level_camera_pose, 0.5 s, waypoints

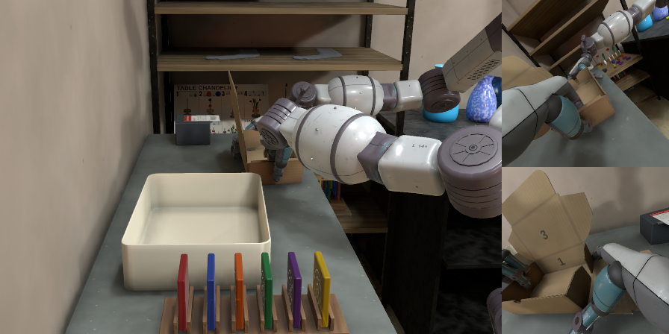R 49 479 1559, 1 64 -77, -100 -1 -2, 119, tips 22 -32 140, 30 146 142, 6 145 143. L 66 464 1362, -4 94 33, 11 33 -94, 0, tips 22 -44 153, 25 -68 153, 9 -57 78. Base. Camera 504, 0 32 95, 100 -1 0
R512620640501564423400499498119t500500500i500500500m500500500 L516616590496594533511533406000t500500500i500500500m500500500 B500500500

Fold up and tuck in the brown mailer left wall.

R512620640502564423400500498119t501501501i500496502m500499501 L516621591498598517513517402000t500486496i501506497m500502500
